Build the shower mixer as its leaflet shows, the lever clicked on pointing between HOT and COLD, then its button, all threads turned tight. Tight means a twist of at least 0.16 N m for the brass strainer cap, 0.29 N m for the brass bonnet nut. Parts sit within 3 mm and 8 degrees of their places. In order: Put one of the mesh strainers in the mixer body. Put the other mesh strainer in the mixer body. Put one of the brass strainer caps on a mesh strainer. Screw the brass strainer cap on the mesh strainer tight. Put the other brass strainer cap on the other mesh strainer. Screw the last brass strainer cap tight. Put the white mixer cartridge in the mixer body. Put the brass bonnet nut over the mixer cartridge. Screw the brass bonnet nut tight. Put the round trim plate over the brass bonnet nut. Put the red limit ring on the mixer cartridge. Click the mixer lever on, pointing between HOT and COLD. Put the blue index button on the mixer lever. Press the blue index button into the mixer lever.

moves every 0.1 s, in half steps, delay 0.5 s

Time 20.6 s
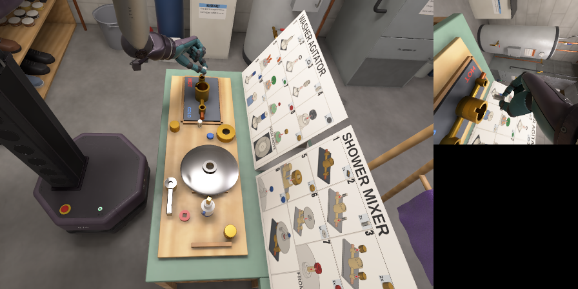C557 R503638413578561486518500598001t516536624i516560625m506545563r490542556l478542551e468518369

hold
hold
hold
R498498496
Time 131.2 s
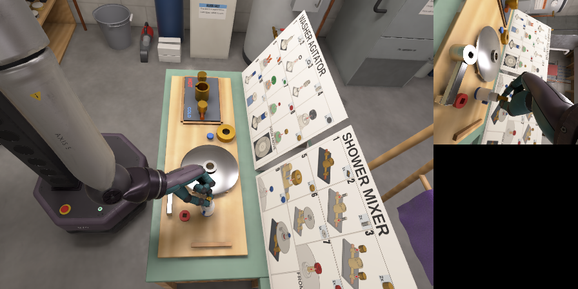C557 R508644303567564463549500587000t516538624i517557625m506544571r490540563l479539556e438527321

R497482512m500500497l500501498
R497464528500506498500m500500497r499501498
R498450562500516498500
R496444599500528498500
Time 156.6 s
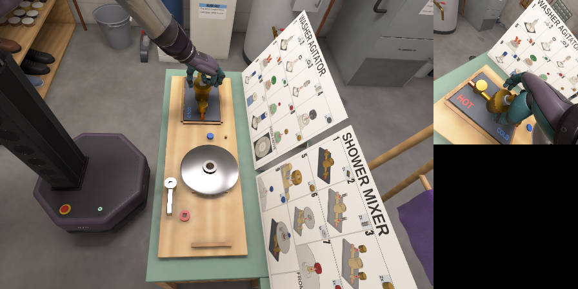C557 R503644401500600500595500531067t515506625i524588626m507588626r490540566l479539560e457521343

R502496498502368502500
R502496498502390502500
R502496500502426502500
hold
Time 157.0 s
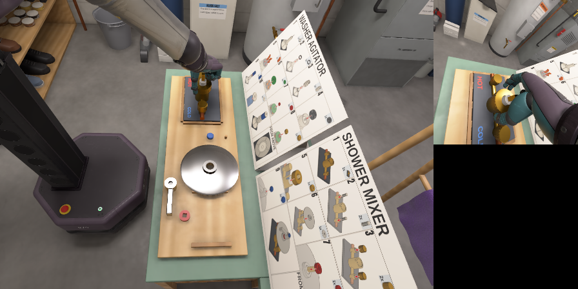C557 R502645401500600499543501590067t515506625i524588626m507588626r490540566l479539560e453525336

hold
hold
hold
hold
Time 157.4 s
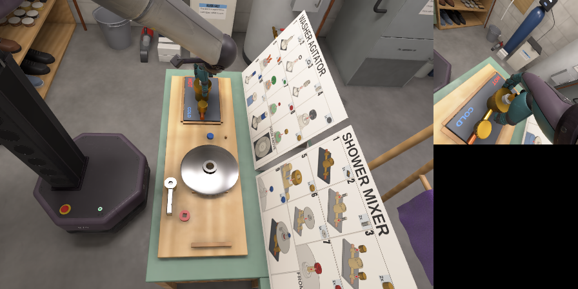C557 R502645400501600499471501596067t515506625i524588626m507588626r490540566l479539560e457534342

Rt500504500i500496500m499495500
hold
R500500500500502500500i500496500m500495500
Rt500504500i500496500m500495500
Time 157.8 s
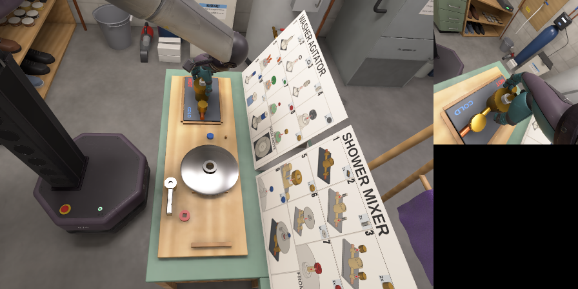C557 R503645400500600500455500589067t515506625i524588626m507588626r490540566l479539560e460536346

Ri500495500m500495500
R498498500500504500500t499504500i500495500m500494500
R498498500500506498500t499499500i500495500m500500499
R498498498500512498500t500505500i500498500m500497499l500500499
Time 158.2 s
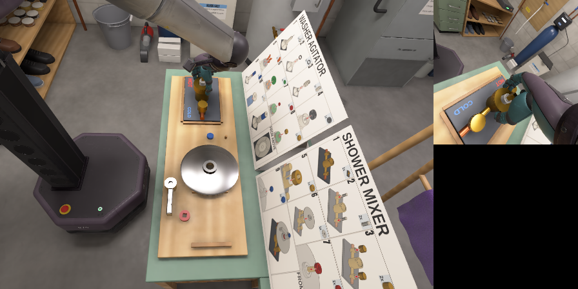C557 R503645400500600500455500589060t516509625i524584626m506583626r490540566l479539560e460536346

R498498498500524500500t501516498i499494499m500492498r500500498l501501498
R500498498500540500500t502526495i499489498m500488497r500500497l501500497
R500498498500564500500t503526495i498488498m500487497r500500497l501500497
R498498500500590500500t503527495i498485498m500484497r500500497l501500497
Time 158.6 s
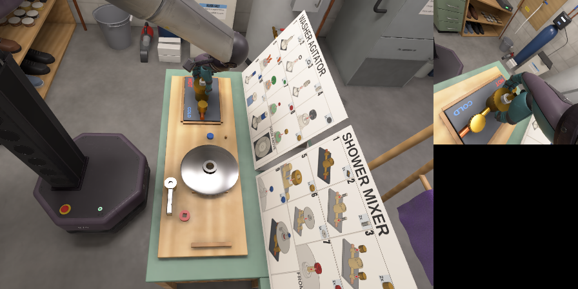C557 R503645401500600500456500590054t515511625i524580626m506580626r490540566l479539560e460536346

R498498500500612500500r500500497
R498498500500630500500r500500497l500500498
R498498498500638500500i498486498m499486496r500500497l500500498
R498498498500642498500
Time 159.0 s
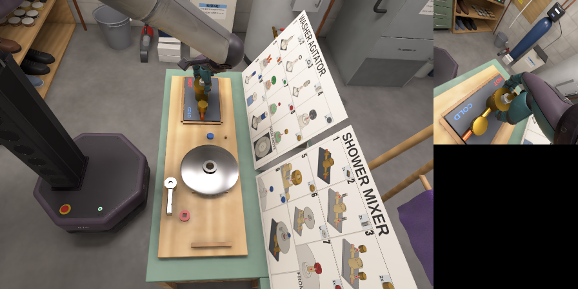C557 R503645400500600500468500595051t515514624i524579625m506579625r490540564l479539557e458535344

R498498500500644498500t502528494r500501497l500501498
R498498500500644498500e531466549
R496498498500644498500
R496498498498644500500e543508564
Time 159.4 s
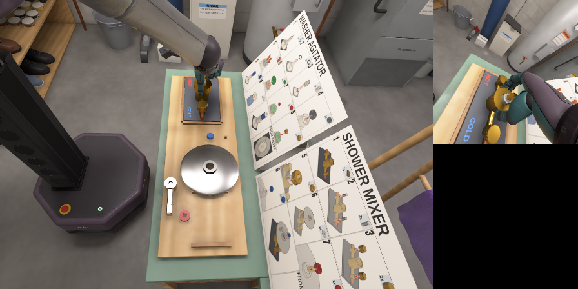C557 R503645401500600500525500597050t516513625i524578625m506578626r490540560l479539554e453529337

R496498498498644500500i499489498m501488497r499501499l500501499
R496498498498644500500e543540566
R494498499496644500500
R494498501496644502500t504529495r500502499l500501499e537566569
